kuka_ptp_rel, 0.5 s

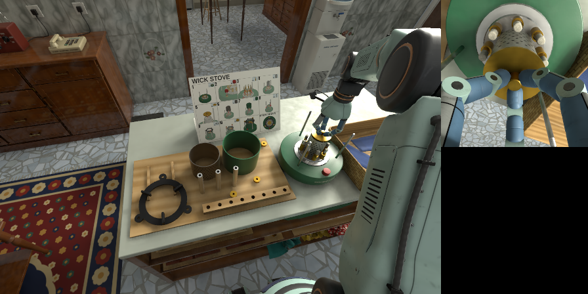R joints 32 32 83 5 59 56, 475 -294 1007, 0 0 -100, 0 -100 0, 10, tips 0 -14 146, 11 7 146, -10 7 147. Torso joints 287. Base. Head -12 50. Camera 47 194 1534, 63 -13 -77, -21 -98 0

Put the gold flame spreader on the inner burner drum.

PTP_REL {A1 -0.04, A2 0.60, A3 0.34, A4 0.04, A5 -0.93, A6 -0.04}
GRIP(0.0)
